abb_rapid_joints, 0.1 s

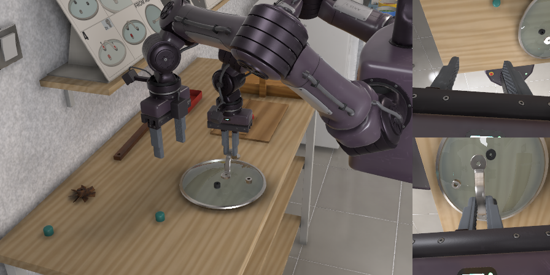R joints 111 5 -111 90 -71 21 74, 461 30 114, 0 0 -100, 98 19 0, 13. L joints 154 40 -145 102 -76 42 129, 469 298 273, 0 0 -100, -9 -100 1, 66. Torso joints 673. Base. Camera -89 1085 830, 44 -75 -49, -87 -49 -4
T_ROB_R: MoveAbsJ [111.0,4.7,-110.9,89.6,-71.2,20.9,73.8], vmax, fine, tool0;
T_ROB_R: g_MoveTo 13.0;
T_ROB_L: MoveAbsJ [153.8,40.4,-145.4,102.2,-76.1,41.5,128.9], vmax, fine, tool0;
T_ROB_L: g_MoveTo 66.3;
Set_torso [672.8];
Set_base [0.0,0.0,0.0];

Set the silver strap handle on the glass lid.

T_ROB_R: MoveAbsJ [110.7,4.1,-111.2,88.4,-71.1,21.1,73.0], vmax, fine, tool0;
T_ROB_R: g_MoveTo 0.0;
Set_base [0.1,0.0,0.0];
